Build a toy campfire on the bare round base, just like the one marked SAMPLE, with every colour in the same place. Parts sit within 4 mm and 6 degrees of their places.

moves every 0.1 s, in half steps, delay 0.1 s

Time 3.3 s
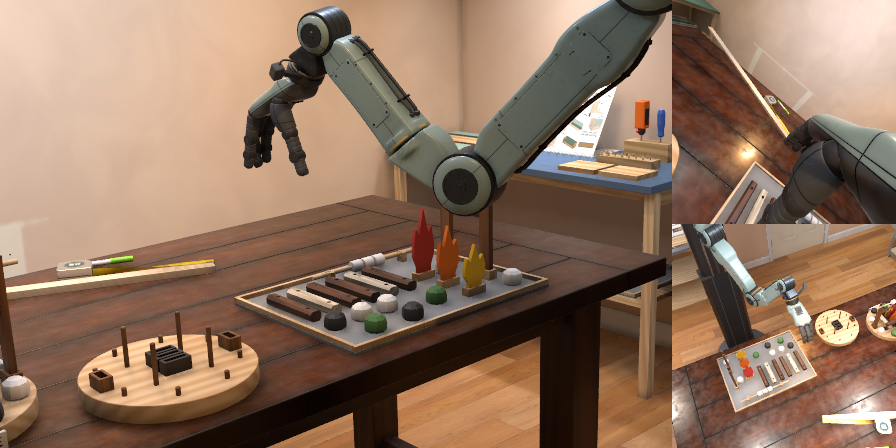C515 R471581655500600500430500572115t519487648i527625649m505626650r484626645e551583610

hold
R500494500
R500480500e500482500
R500464500e500464500
R500458500e500458500
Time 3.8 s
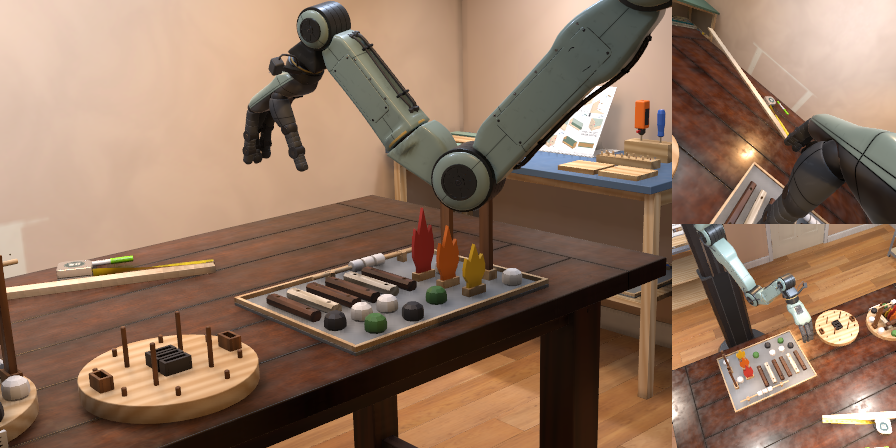C515 R470578655500600500430500572115t519487648i527625649m505626650r484626645e551581610

R502462500e502462500
R502474500e504470498
R500490500
hold
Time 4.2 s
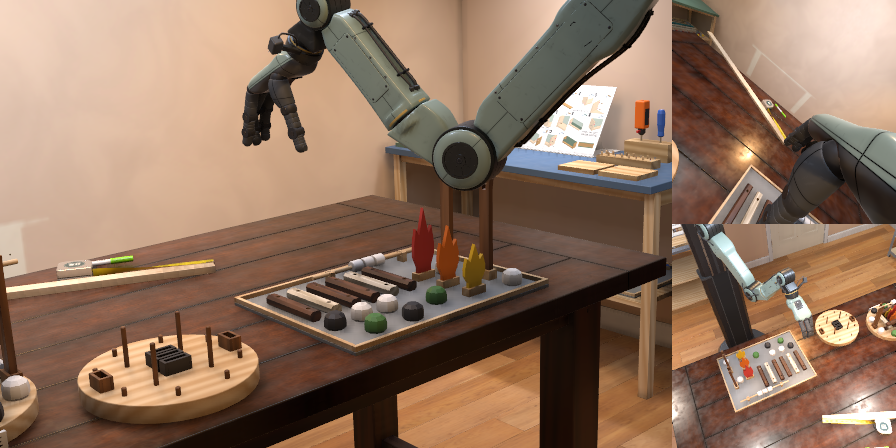C515 R471571655500600500430500572115t519487648i527625649m505626650r484626645e551573610

hold
hold
hold
B499500501
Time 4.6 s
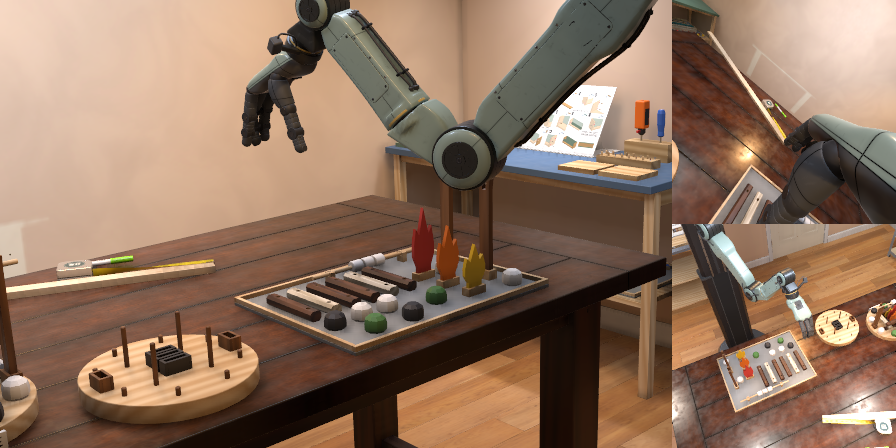C515 R471571655500600500430500572115t519487648i527625649m505626650r484626645e551573610

B496500506
B490500514
B483500522
B476499530
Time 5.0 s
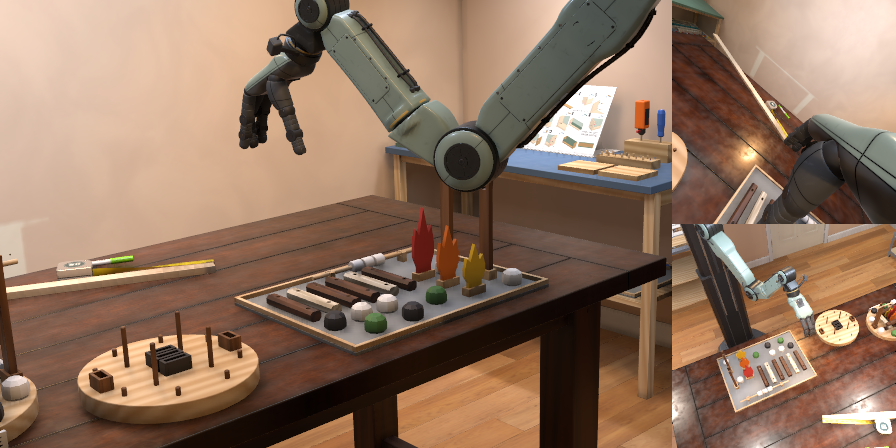C515 R470571649500600500428500570115t519487648i527625649m505626650r484626645e552573607

R503496492 B471499538
B466499544
B461498550
B457498556
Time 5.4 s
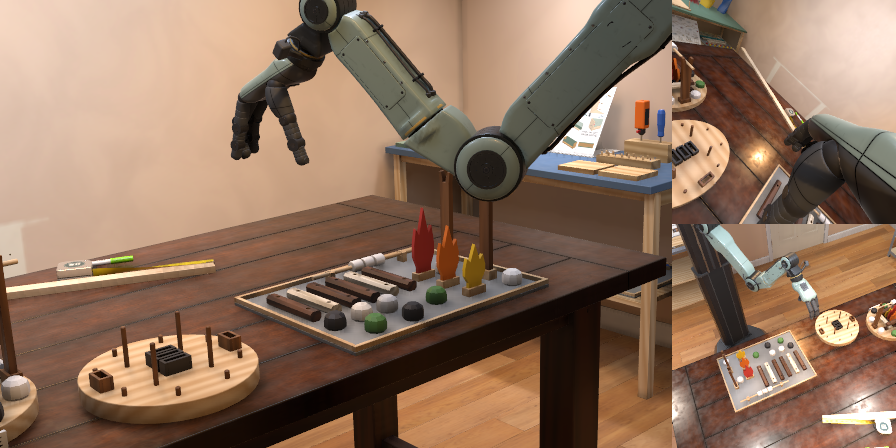C515 R471571619500600500420500560115t519487648i527625649m505626650r484626645e557573590

R502498498 B454498558
B452497561
B451497564
B450497564
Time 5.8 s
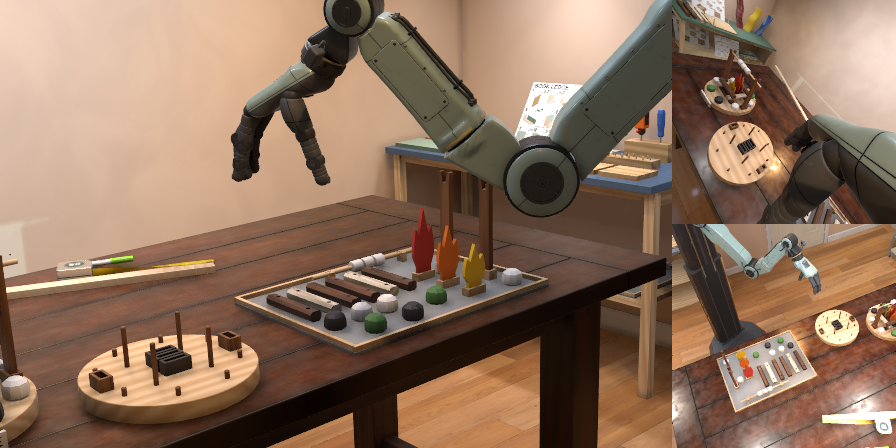C515 R480571575500600500410500544115t519487648i527625649m505626650r484626645e569573563

R500500502 B450497564
B451497562
B454497559
B457497556
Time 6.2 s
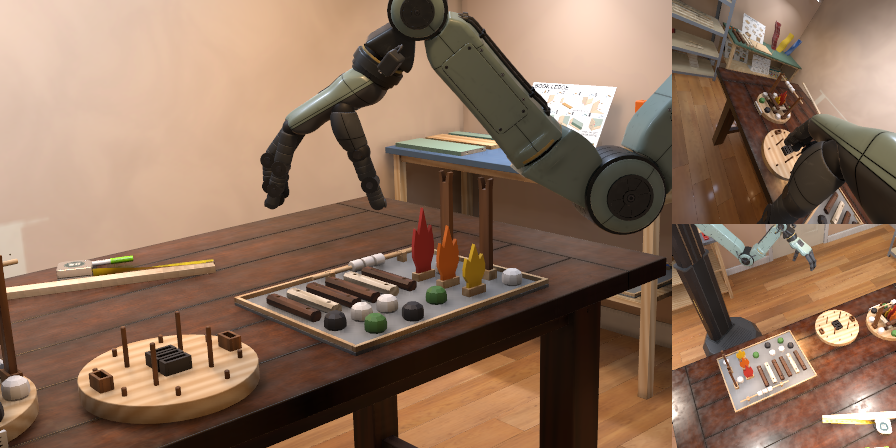C515 R495571536500600500404500528115t519487648i527625649m505626650r484626645e588573537

B460498551
B464498544
R498500504 B469498539
R498500504 B475499532
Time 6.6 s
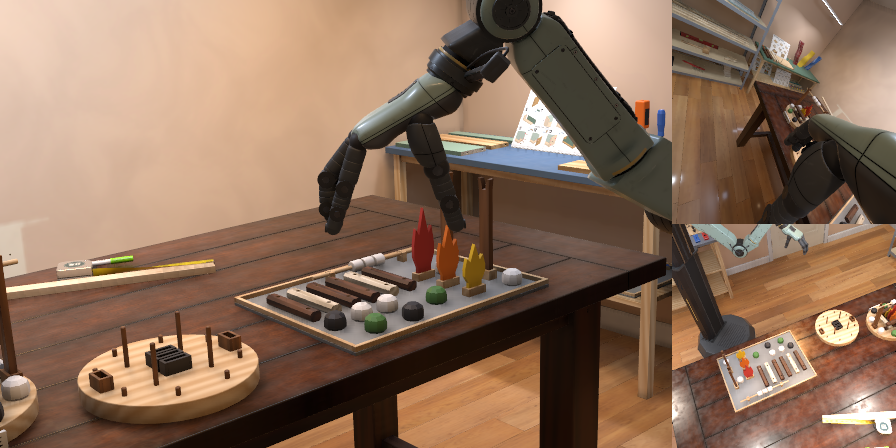C515 R518571501500600500401500510115t519487648i527625649m505626650r484626645e606573520

B481499523
B487499516
R494502504 B493499508
B501499503
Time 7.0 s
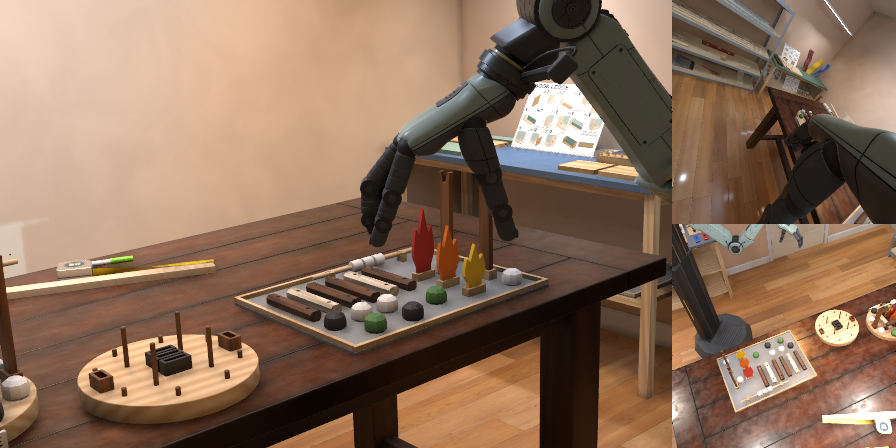C515 R528570489500600500400500504115t519487648i527625649m505626650r484626645e617573512

B509499501
B517500503
B525500504
B533500504
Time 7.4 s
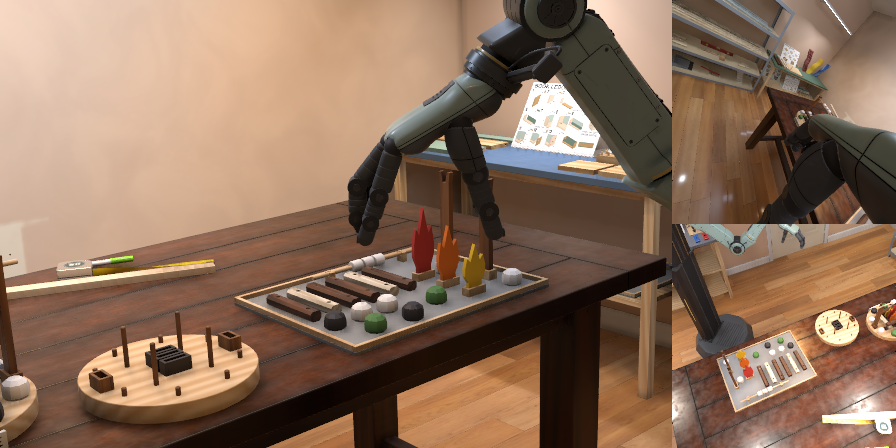C515 R523570490500600500400500504115t519487648i527625649m505626650r484626645e613573513

B540500504
B546500505
B551500504
R498502500 B555500503
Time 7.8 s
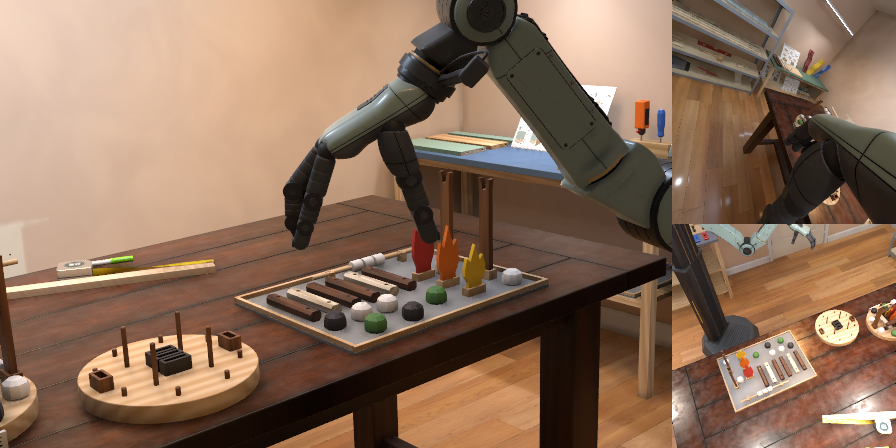C515 R507570490500600500400500504115t519487648i527625649m505626650r484626645e596573513

B558500503
B560500503
B561500503
B560500503
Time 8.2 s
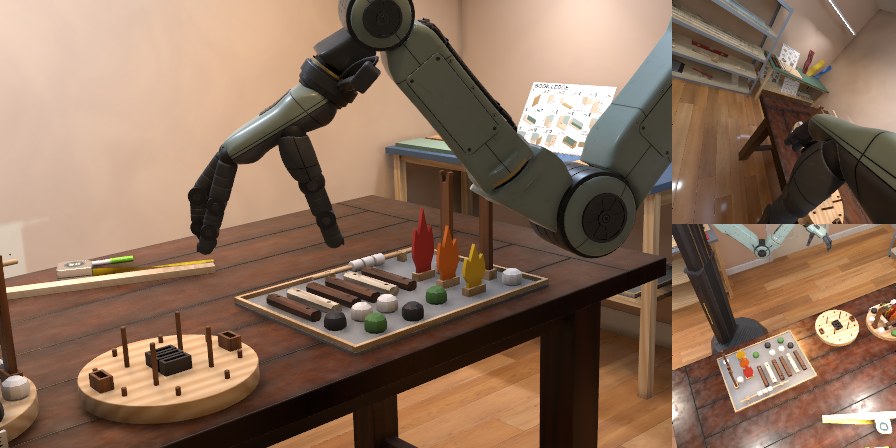C515 R478571490500600500400500503115t519487648i527625649m505626650r484626645e571573514

B558501503
B555501503
B552500500
B546500500
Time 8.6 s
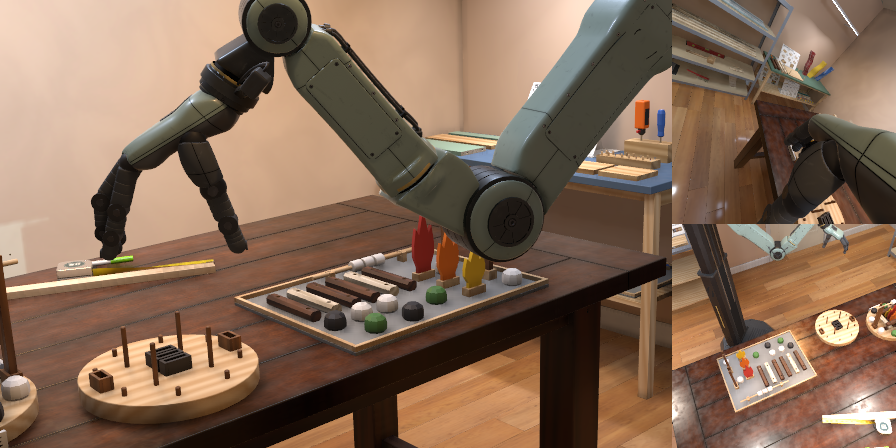C515 R453571490500600500400500503115t519487648i527625649m505626650r484626645e545573514

B540500502
B533500501
B526500500
B517500501
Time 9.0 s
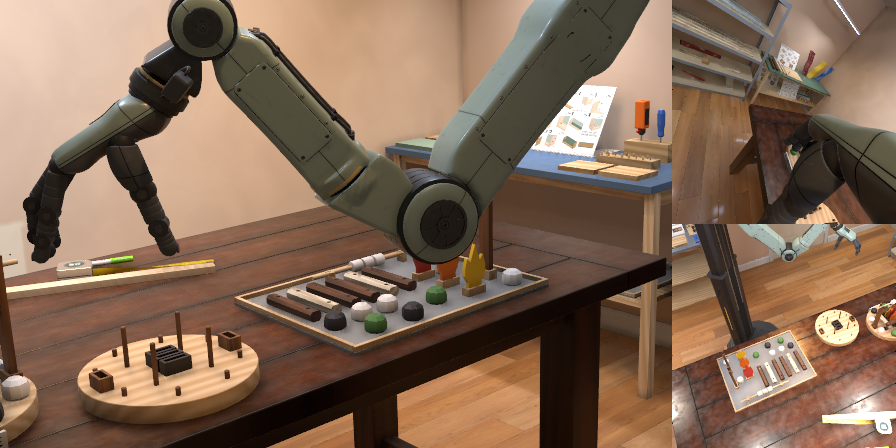C515 R436571490500600500400500503115t519487648i527625649m505626650r484626645e526573514

B509500500
B503500497
B502500490
B503500482
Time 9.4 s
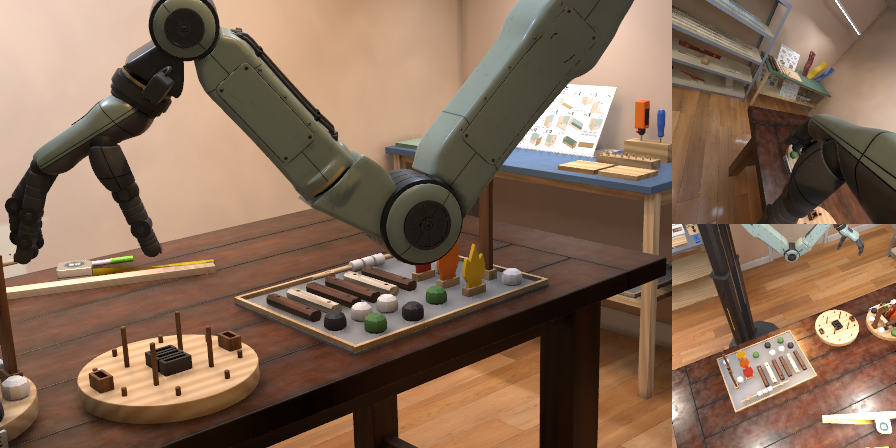C515 R432571490500600500400500503115t519487648i527625649m505626650r484626645e521573514

B505500474
R494502504 B508500466
R496502504 B510500459
B511500454
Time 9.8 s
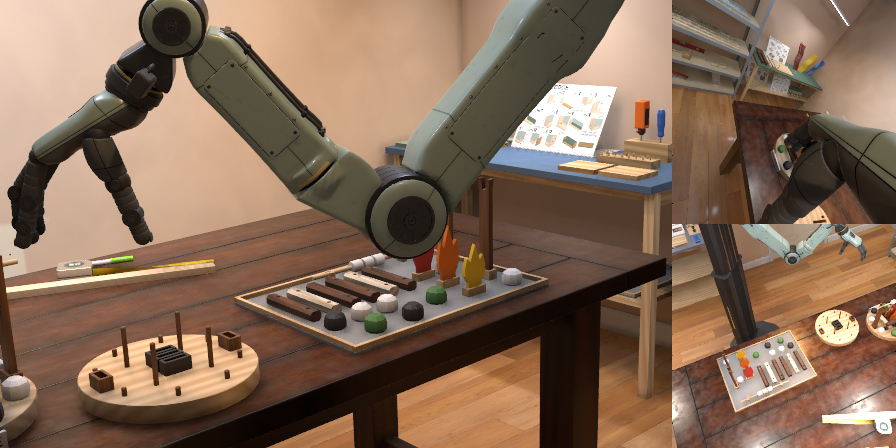C515 R426571506500600500401500512115t519487648i527625649m505626650r484626645e518573521

B511500449
R502498502 B513500444
B514500440
B514499437
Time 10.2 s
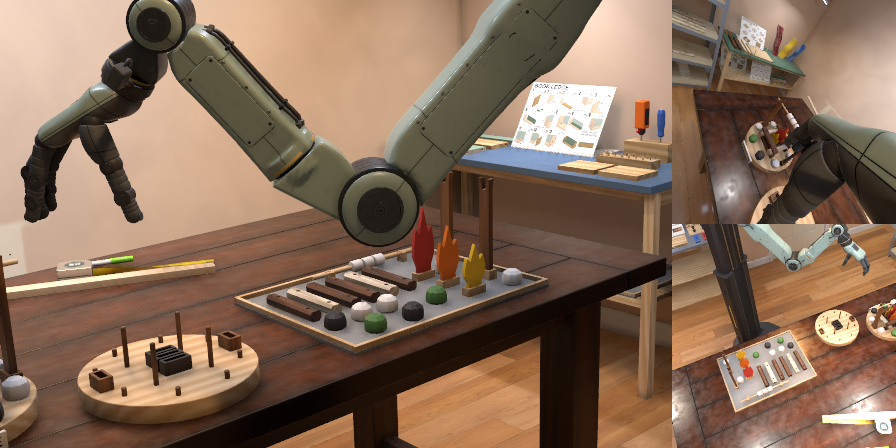C515 R419570537500600500404500528115t519487648i527625649m505626650r484626645e511573535

R498502502 B515499435
B515499436
B515499437
R502498500 B515499438
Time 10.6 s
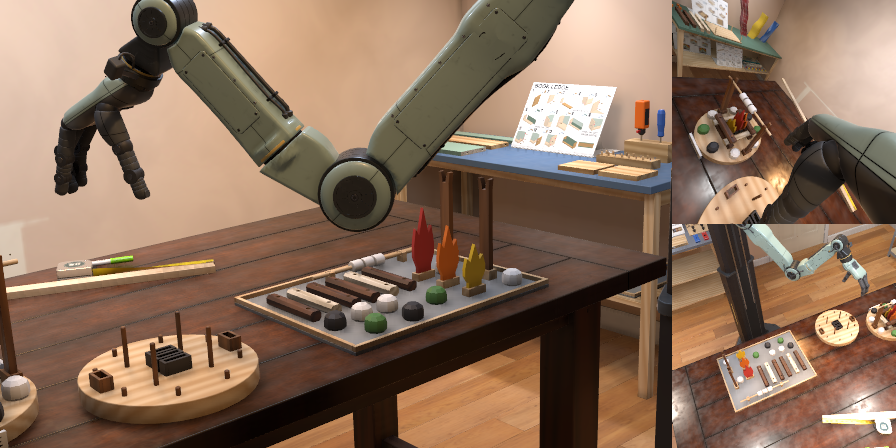C515 R416571575500600500411500546115t519487648i527625649m505626650r484626645e506573555

B514499441
B512500446
B511500451
B510500456
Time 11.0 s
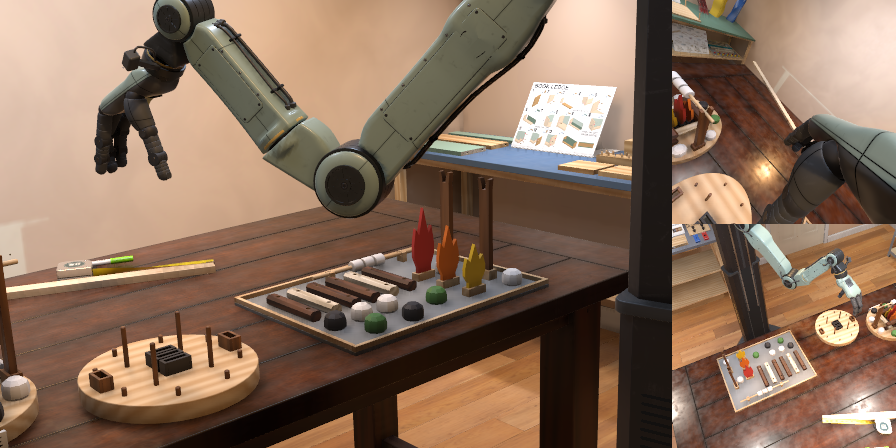C515 R420571609500600500421500561115t519487648i527625649m505626650r484626645e505573573

B509500462
R500500498 B507500470
B505500478
R500500496 B503500486
